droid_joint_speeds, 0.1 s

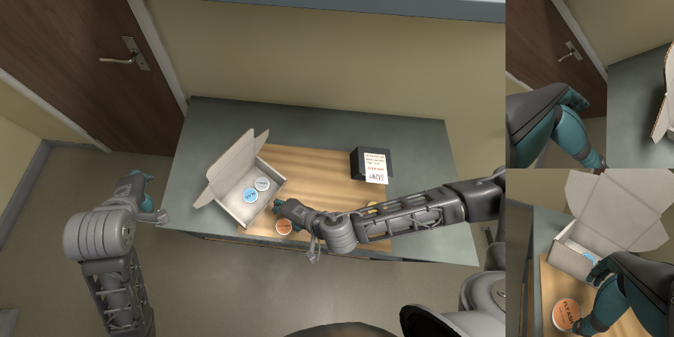R joints 40 68 -101 137 -8 -53 81, 277 -161 89, -1 5 -100, 92 39 1, 68, tips 15 5 125, 24 88 126, 7 88 125, -10 40 66. L joints 3 8 -15 138 -2 -103 17, 427 169 274, 0 0 -100, -100 0 0, 96, tips 15 12 123, 21 -106 124, 4 -106 125, -13 -107 122. Torso joints 477. Base. Camera 213 -20 816, 34 -13 -93, -36 -93 0

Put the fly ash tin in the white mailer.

[-0.05, -0.04, -0.02, -0.02, -0.07, -0.11, 0.02, 0.29, 0.000, 0.000, 0.000, 0.000, 0.000, 0.000, 0.000, 0.000, 0.000, 0.000, 0.000, 0.000, 0.01, -0.01, -0.02, -0.02, -0.01, 0.01, 0.01, 0.00, 0.000, 0.000, 0.000, 0.000, 0.000, 0.000, 0.000, 0.000, 0.000, 0.000, 0.000, 0.000, 0.002, 0.000, 0.000, 0.00]
